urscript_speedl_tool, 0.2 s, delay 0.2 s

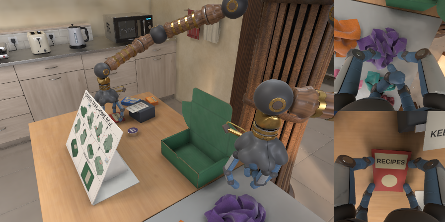R -344 662 1089, 0 100 0, -19 0 -98, 115, tips 0 -68 178, 69 15 178, 11 66 178, -66 -14 178. L 244 506 444, 2 100 0, 6 0 100, 0, tips 0 45 179, 45 0 179, 0 25 114, -5 0 175. Base. Camera 1487, -1 50 87, 100 1 0

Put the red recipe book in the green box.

speedl(in_tool([-0.002, 0.002, -0.044, 0.00, 0.00, 0.00]), a=5) # right
rq_move(127) # right
set_thumb([0.000, 0.000, 0.000]) # right
set_index([0.000, 0.000, 0.000]) # right
set_middle([0.000, 0.000, 0.000]) # right
set_ring([0.000, 0.000, 0.000]) # right
speedl(in_tool([0.000, 0.000, 0.000, 0.00, 0.00, 0.00]), a=5) # left
rq_move(255) # left
set_thumb([0.000, 0.000, 0.000]) # left
set_index([0.000, 0.000, 0.000]) # left
set_middle([0.000, 0.000, 0.000]) # left
set_ring([0.000, 0.000, 0.000]) # left
set_base([0.000, 0.000, 0.00])
